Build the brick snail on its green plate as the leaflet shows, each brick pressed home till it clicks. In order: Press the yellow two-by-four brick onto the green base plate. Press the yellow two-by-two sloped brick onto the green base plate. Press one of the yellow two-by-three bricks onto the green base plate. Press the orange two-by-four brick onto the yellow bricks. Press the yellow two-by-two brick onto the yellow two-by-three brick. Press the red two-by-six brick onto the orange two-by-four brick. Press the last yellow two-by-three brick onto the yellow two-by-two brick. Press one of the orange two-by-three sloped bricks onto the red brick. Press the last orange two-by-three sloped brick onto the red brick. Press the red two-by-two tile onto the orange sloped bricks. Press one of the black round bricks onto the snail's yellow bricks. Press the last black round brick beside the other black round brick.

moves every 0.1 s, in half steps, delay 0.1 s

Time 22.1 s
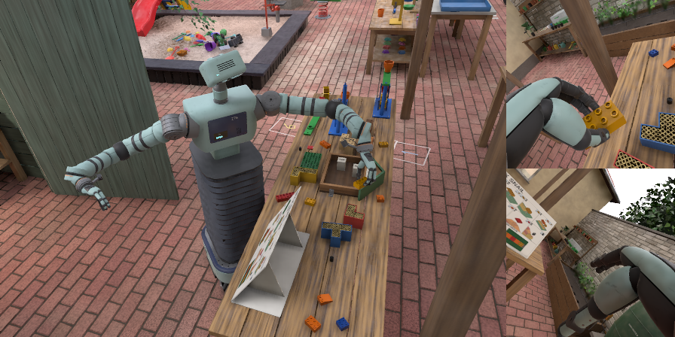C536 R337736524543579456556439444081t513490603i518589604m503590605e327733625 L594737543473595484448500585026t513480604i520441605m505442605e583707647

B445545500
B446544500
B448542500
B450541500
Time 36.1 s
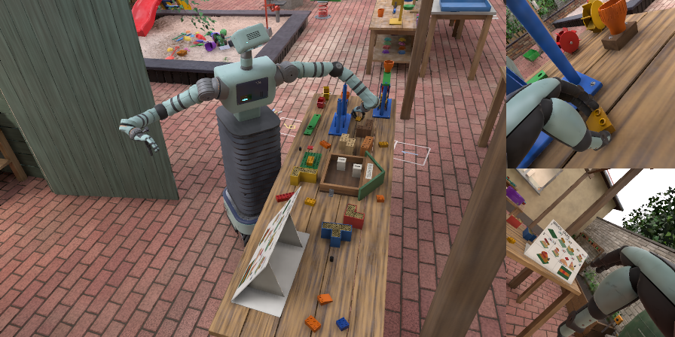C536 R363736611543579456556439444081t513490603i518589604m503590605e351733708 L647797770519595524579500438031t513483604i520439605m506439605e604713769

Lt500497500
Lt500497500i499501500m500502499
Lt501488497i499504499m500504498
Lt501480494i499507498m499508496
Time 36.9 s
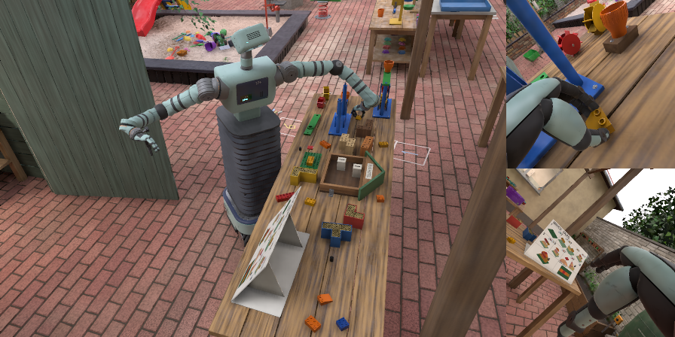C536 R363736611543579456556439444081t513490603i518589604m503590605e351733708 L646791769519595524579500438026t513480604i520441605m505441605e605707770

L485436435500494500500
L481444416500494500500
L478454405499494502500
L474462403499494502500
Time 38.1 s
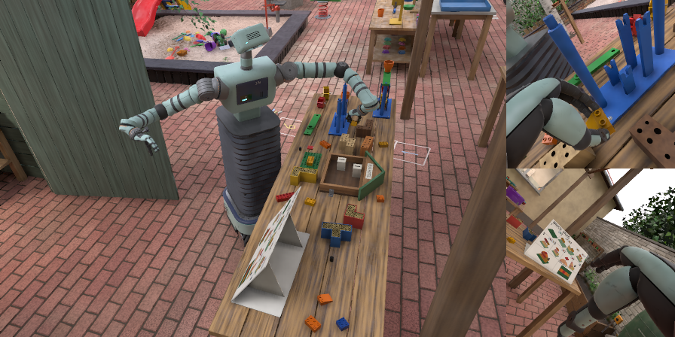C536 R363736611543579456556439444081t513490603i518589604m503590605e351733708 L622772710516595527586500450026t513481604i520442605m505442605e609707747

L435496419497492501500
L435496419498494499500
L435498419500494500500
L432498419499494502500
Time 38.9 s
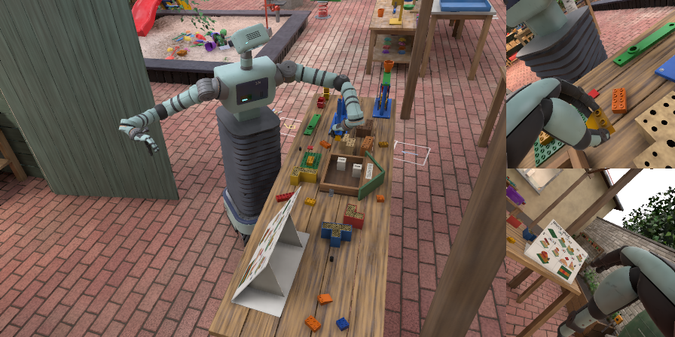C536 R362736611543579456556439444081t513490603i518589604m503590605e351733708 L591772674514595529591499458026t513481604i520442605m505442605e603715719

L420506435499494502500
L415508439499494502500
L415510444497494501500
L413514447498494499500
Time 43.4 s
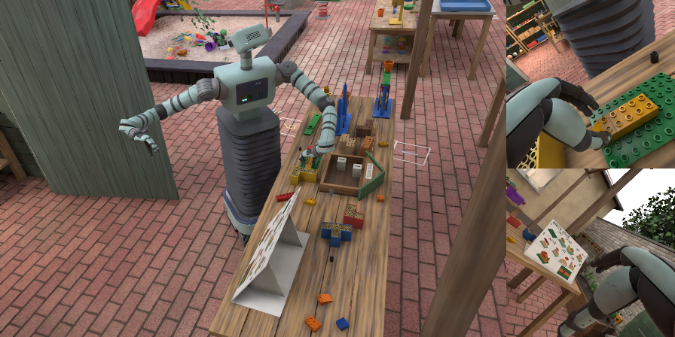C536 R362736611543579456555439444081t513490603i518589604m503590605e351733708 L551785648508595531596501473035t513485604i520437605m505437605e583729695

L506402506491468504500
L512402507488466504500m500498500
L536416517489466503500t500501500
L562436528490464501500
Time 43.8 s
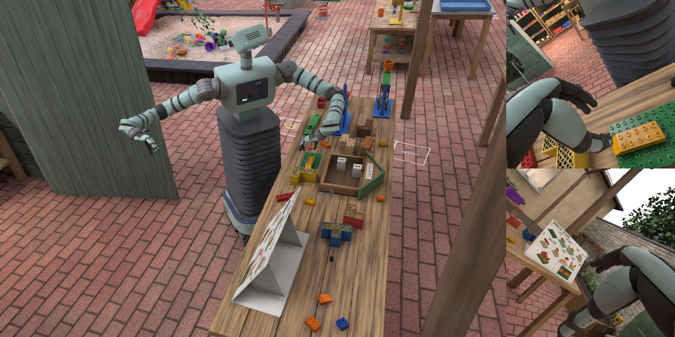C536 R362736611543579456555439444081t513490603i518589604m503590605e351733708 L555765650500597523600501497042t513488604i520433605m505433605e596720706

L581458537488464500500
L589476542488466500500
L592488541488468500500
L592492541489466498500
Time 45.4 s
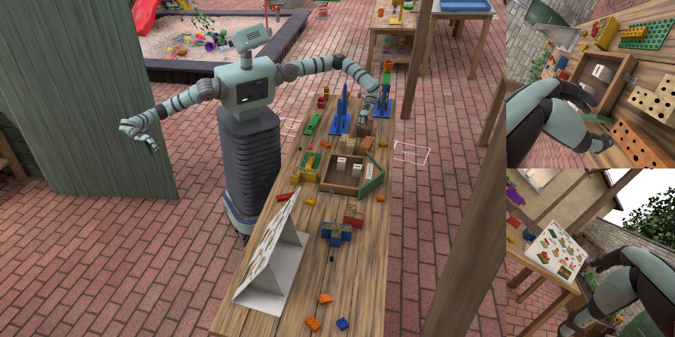C536 R363736611543579456556439444081t513490603i518589604m503590605e351733708 L635759684511599493552501585043t513488604i520433605m505433605e606699764

L588508539496466488500
L585514537496466488500
L575532534496466488500e499528509
L564552529497466486500
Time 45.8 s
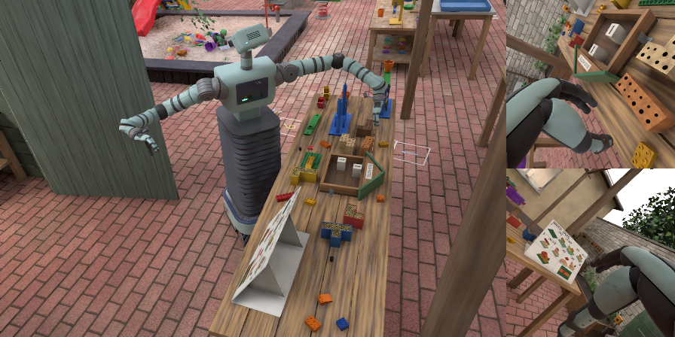C536 R363736611543579456556439444081t513490603i518589604m503590605e351733708 L654763692521598493528501596043t513488604i520433605m505433605e606701767

L536572517498466487500
L513580506500468488500
L505572499499476490500
L505554496499486495500
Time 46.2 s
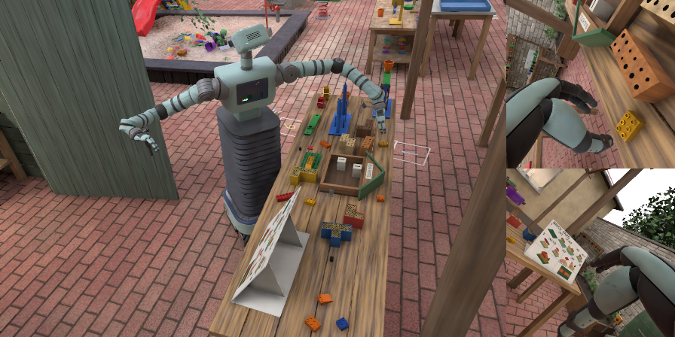C536 R363736611543579456556439444081t513490603i518589604m503590605e351733708 L660780694530596498505500600043t513488604i520433605m505433605e606709767

L503528499499494497500
L500508500
L497500501
hold
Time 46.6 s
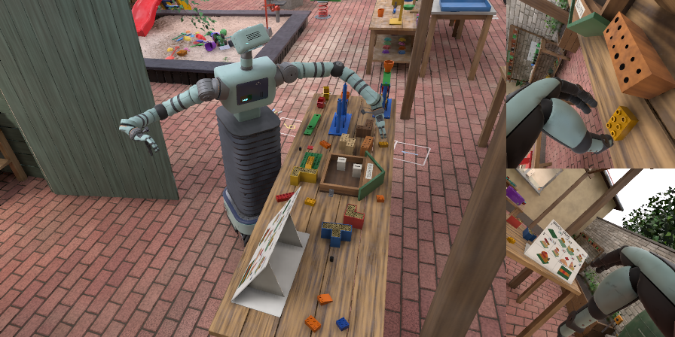C536 R363736611543579456556439444081t513490603i518589604m503590605e351733708 L661784694531595499503500600043t513488604i520433605m505433605e606711766

hold
hold
L500518496
L502538492
L505542491
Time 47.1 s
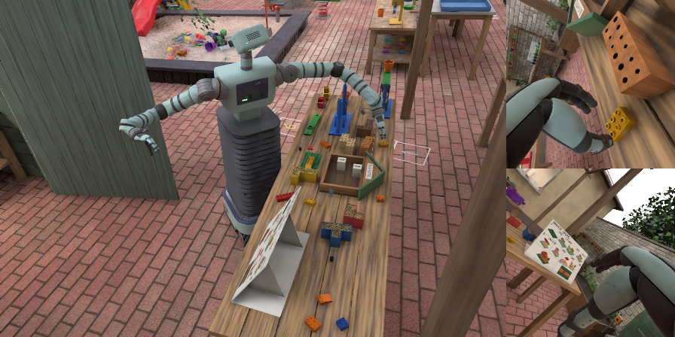C536 R362736611543579456556439444081t513490603i518589604m503590605e351733708 L661787693531595499503500600043t513488604i520433605m505433605e605716764

L508538495t500498500i500502500m500502500
L507530500t500495500
L506522501t500498500
L504512500t500495500i500505500m500504500
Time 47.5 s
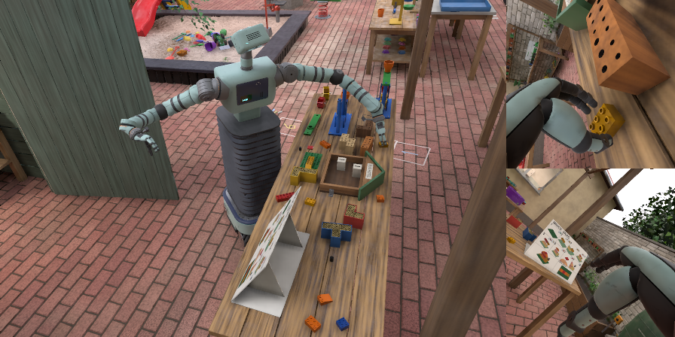C536 R363736611543579456556439444081t513490603i518589604m503590605e351733708 L663796692531595499503500600039t513486604i520434605m505434605e604724761

L502506501t500496500m500504500
Li500505500m500504500
Lt500496500i500505500m500504500
Li500505500m500504500
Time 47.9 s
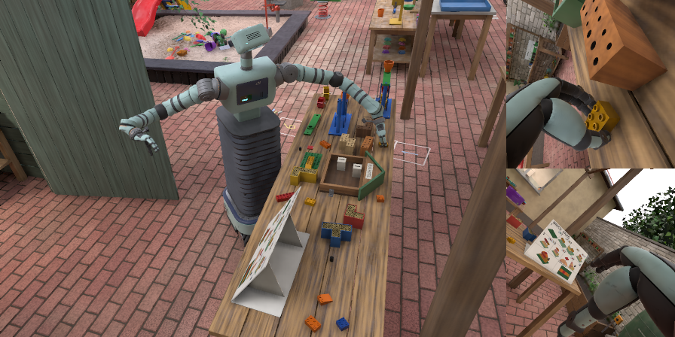C536 R363736611543579456556439444081t513490603i518589604m503590605e351733708 L663797692531595499503500600031t513482604i520439605m505439605e604725760

Lt500501500i500499500m500502500
Lt500492498i499503499m500502499
Lt501483496i499506498m500505498
L499492502t502478494i499510498m500508497
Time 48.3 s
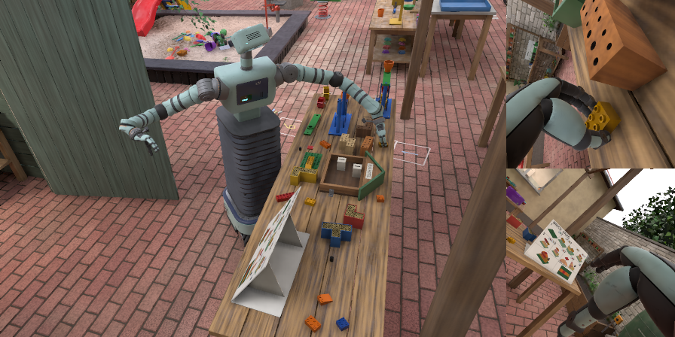C536 R363736611543579456556439444081t513490603i518589604m503590605e351733708 L663797692531595499503500600028t513481604i520441605m505440605e604725760

L499470502m500509497e504472505
L499444502500498500500t502480494i499512497m500510497
L501418503500494500500
L499404502500492500500
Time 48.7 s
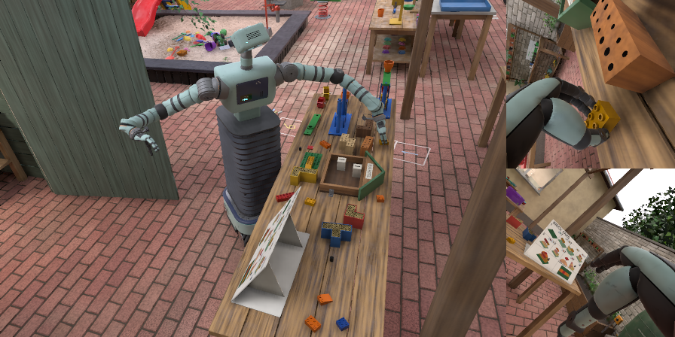C536 R363736611543579456556439444081t513490603i518589604m503590605e352733708 L663789692531595500502500600026t513480604i520441605m505441605e606715763

L498394499500492500500
L493394496500492500500
L476402486499490502500
L455414473499490502500
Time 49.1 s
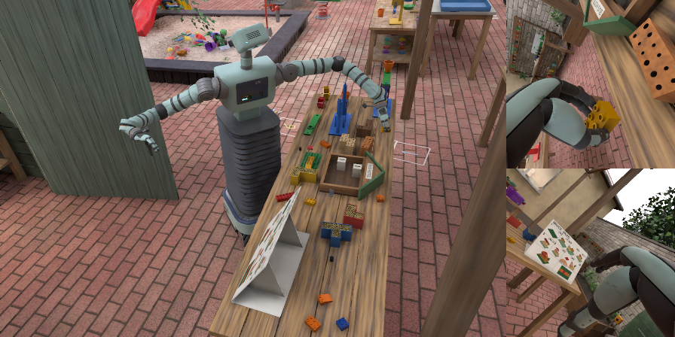C536 R363736611543579456556439444081t513490603i518589604m503590605e351733708 L662767691531595502495500600026t513480604i520441605m506441605e606696766

L434436462500490500500
L418458453500490500500
L411476446499492502500
L411488446499492502500
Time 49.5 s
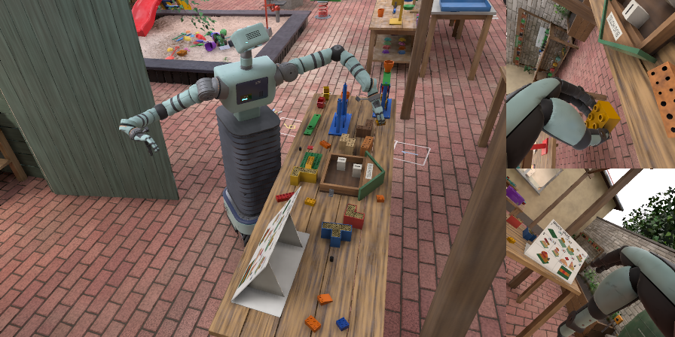C536 R362736611543579456556439444081t513490603i518589604m503590605e351733708 L647755682531595504487500599026t513480604i520441605m506441605e604687765

L411494446499490502500
L413496447499490502500
L423496454499490502500
L437496462499492502500
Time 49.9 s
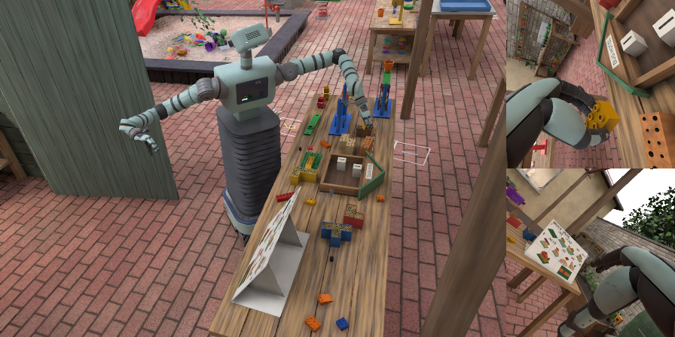C536 R363736611543579456556439444081t513490603i518589604m503590605e351733708 L627754670531595507480500598026t513480604i520441605m506441605e607695760

L464496478
hold
L499498502
hold
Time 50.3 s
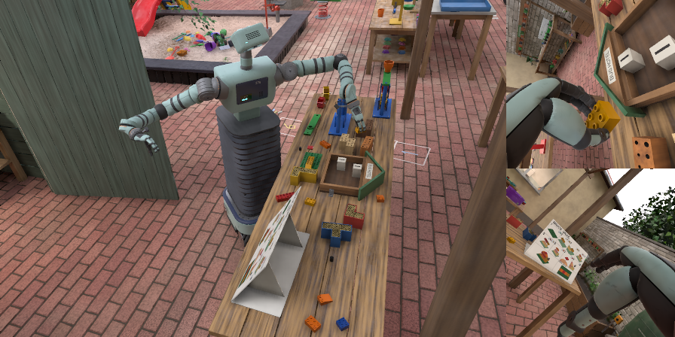C536 R362736611543579456556439444081t513490603i518589604m503590605e351733708 L621754665530595507478500598026t513480604i520441605m506441605e608698758

hold
B502496505
B505489515
B509481526
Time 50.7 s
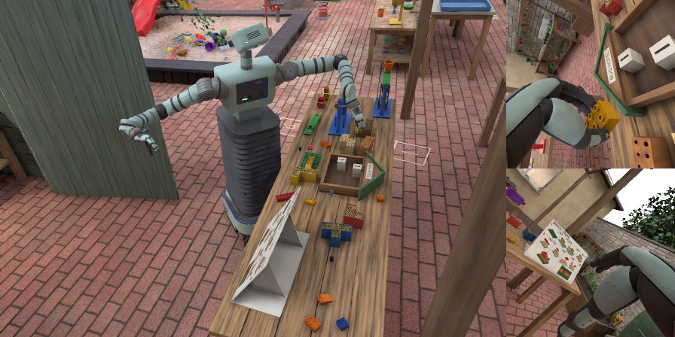C536 R364736610543579457556439445081t513490603i518589604m503590605e351733704 L621754667530595507477500597026t513480604i520441605m506441605e606698758

B513473536
L493494496 B517466545
L495496497 B520460553
B523455560
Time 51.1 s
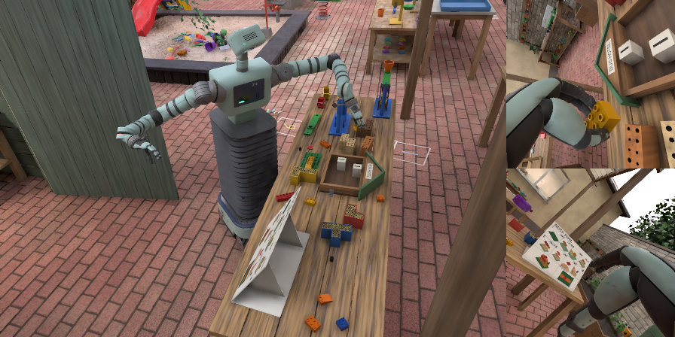C536 R370736586549579462562439452081t513490603i518589604m503590605e346733675 L619754674529595511465500594026t513480604i520441605m506441605e591698764

B526451567
B529448572
B530445575
B530444577
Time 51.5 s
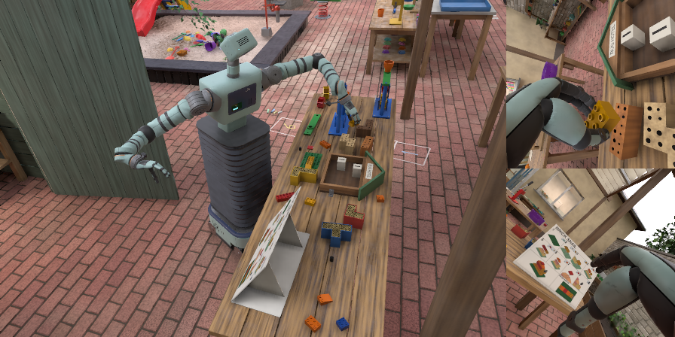C536 R390736548555579473571439466081t513490603i518589604m503590605e347733629 L614754686526595516446500584026t513480604i520441605m506441605e568698768

B531443578
B530444577
Lt503480494m499510497 B529446574
B528449570
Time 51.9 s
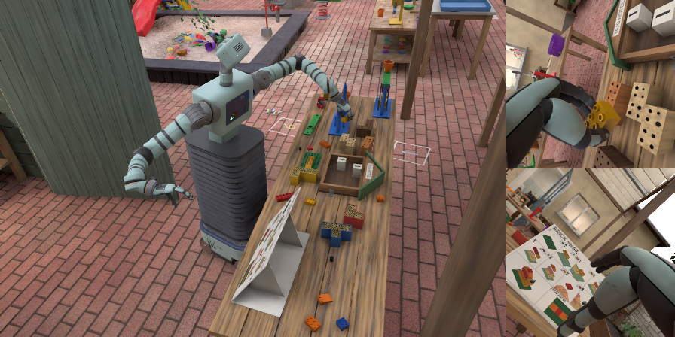C536 R420737510560579488577439484081t513490603i518589604m503590605e360733580 L606754698521595522428500569026t513480604i520441605m506441605e541698768

B525452565
B522457558
B519463550
B516469542
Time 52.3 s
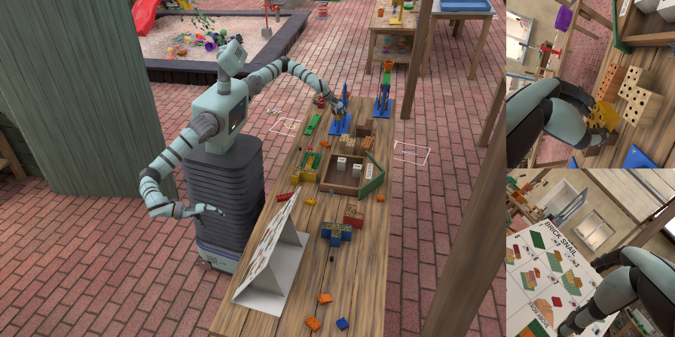C536 R451737486561579499579439499081t513490603i518589604m503590605e378732545 L597754706516595526416500554026t514480604i520441605m505441605e521698762

B512476533
B508483522
B504491511
hold
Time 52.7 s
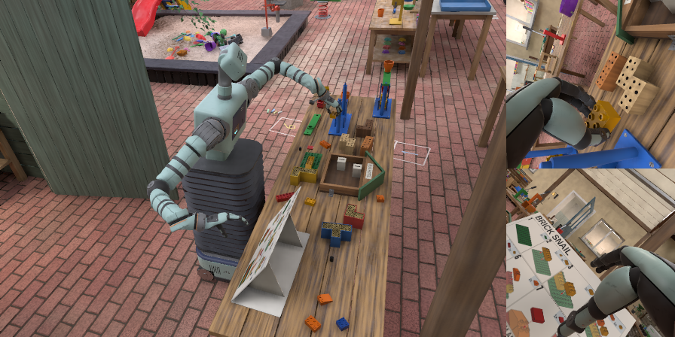C536 R467737477561579505579439506081t513490603i518589604m503590605e386732532 L593754709514595527411500546026t514480604i520441605m505441605e514697759

hold
hold
hold
hold
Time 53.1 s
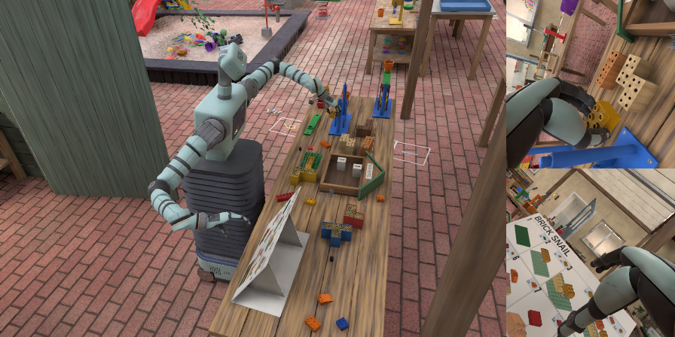C536 R467736478561579505579439506081t513490603i518589604m503590605e387733532 L593754710514595527411500546026t514480604i520441605m505441605e514698759

hold
hold
hold
L485508486500498500500
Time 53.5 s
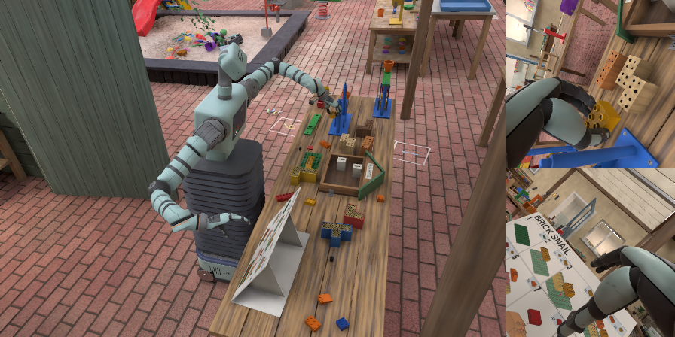C536 R468736478561579505579439506081t513490603i518589604m503590605e386733532 L593754710514595527411500546026t514480604i520441605m505441605e514698759

L471520466500496500500
L461528453500496500500
L451534445500496500500t501480494
L446538439500494500500
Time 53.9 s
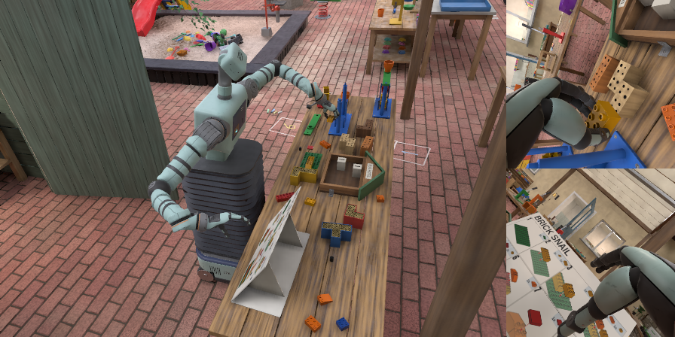C536 R468736478561579505579439506081t513490603i518589604m503590605e386733532 L586759702513595528410500544026t514480604i520441605m505441605e516704758

L445540436498494499500
L446542435498494499500
L445542436500494500500
L447544437500494500500
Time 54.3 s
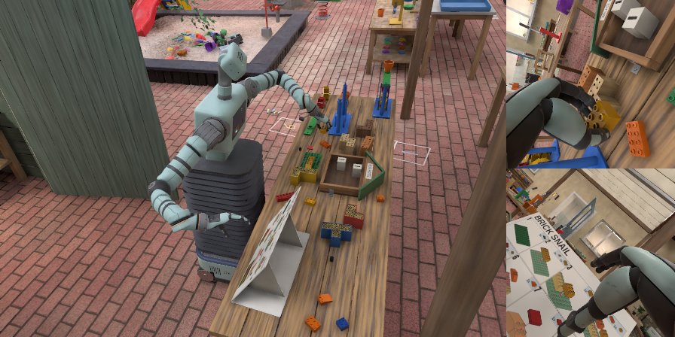C536 R467736478561579505579439506081t513490603i518589604m503590605e386733532 L574769687513595528408501539026t514480604i520441605m505441605e521718752

L448546439500494500500
L453548446500494500500
L461548456500494500500
L475548476
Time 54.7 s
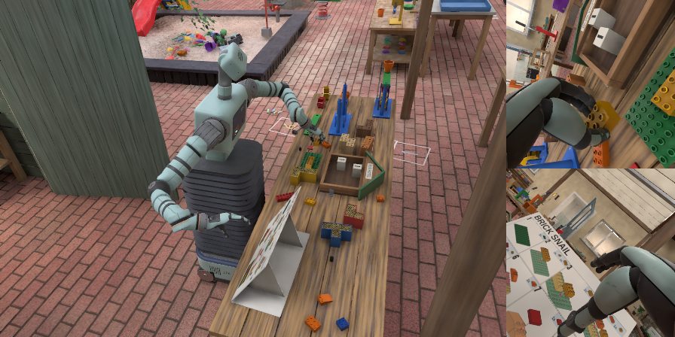C536 R468736478561579505579439506081t513490603i518589604m503590605e386732532 L564780674512595529406501535026t514480604i520441605m505441605e524735742

L489542491499498502500
L497524501
L499506502
hold
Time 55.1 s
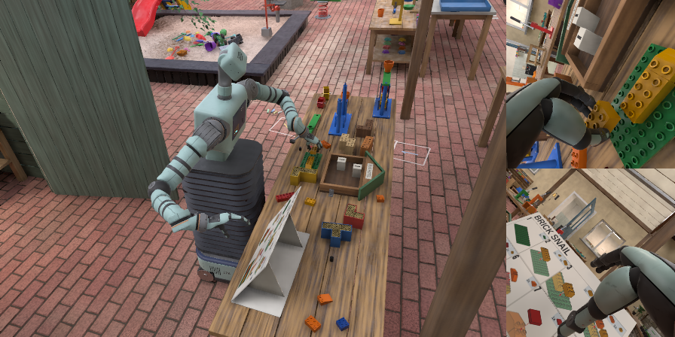C536 R467736478561579505579439506081t513490603i518589604m503590605e386733532 L562787672510595529406500533026t514480604i520441605m505441605e523739741

L499498502
hold
Lt500480494i499511498
L498498503
L500498504
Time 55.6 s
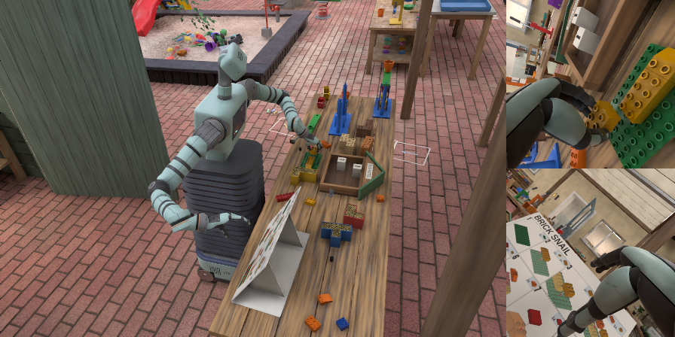C536 R467736478561579505579439506081t513490603i518589604m503590605e386733532 L562788672510595529406500533026t513480604i520441605m505441605e523739741

hold
hold
Lt501482495i499509497m500509497
Lt502483495
L495500504499498497500m500508497
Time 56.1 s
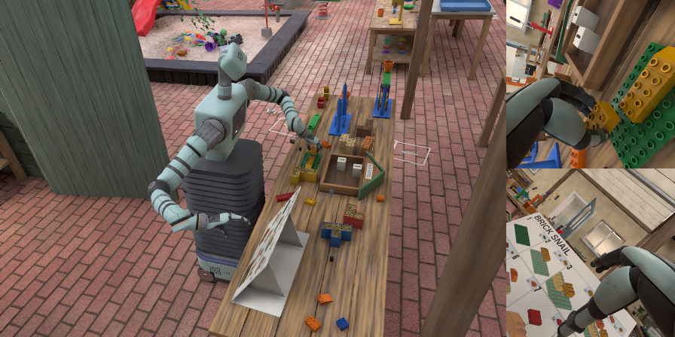C536 R467736478561579505579439506081t513490603i518589604m503590605e386733532 L562788672510595529406500533026t512480604i521441605m505441605e523739741

L489504507496498495500m500509497
L488512509496498495500t502480494i498510498m499510497
L492524505t502478493i498511497m499510496
L497526501m499511496e498508496
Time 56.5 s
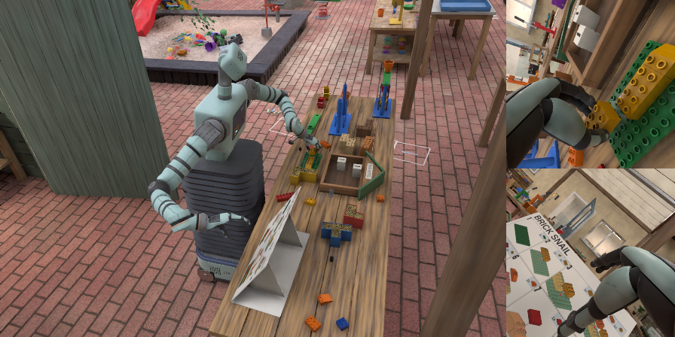C536 R467736478561579505579439506081t513490603i518589604m503590605e386733532 L560790673513595527405503532026t512480604i520441605m505441605e520740742

L498518499e503504495
L498510499m500510496
L500508500
L499506502
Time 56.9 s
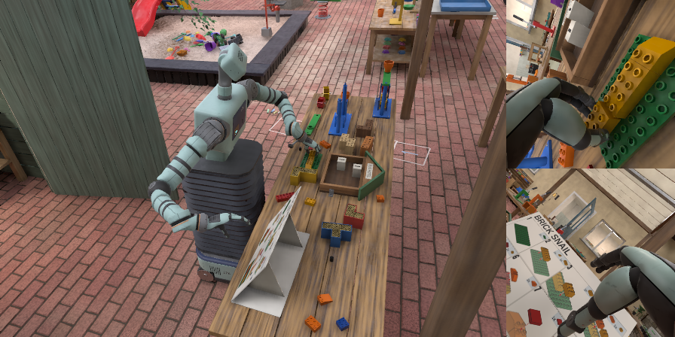C536 R468736477561579505579439506081t513490603i518589604m503590605e387733532 L560794672513595527405503532026t513480604i520442605m505441605e520741741

hold
hold
hold
L499506502
L498512503
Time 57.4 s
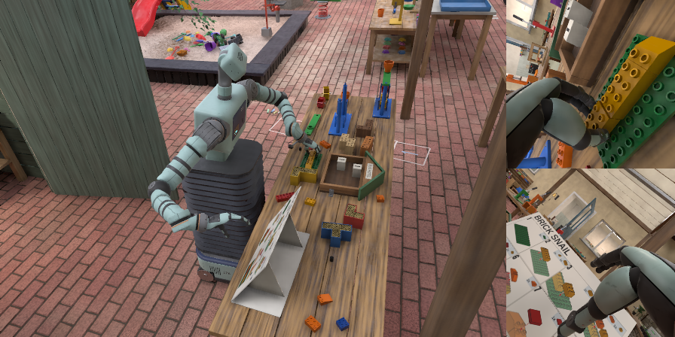C536 R467736477561579505579439506081t513490603i518589604m503590605e387733532 L560795672513595527405504532026t512480604i520441605m505441605e520742741

L500516504
L500522504t504477492i499512497m500511496
Lt504476492
L499516506t504475492i499513497
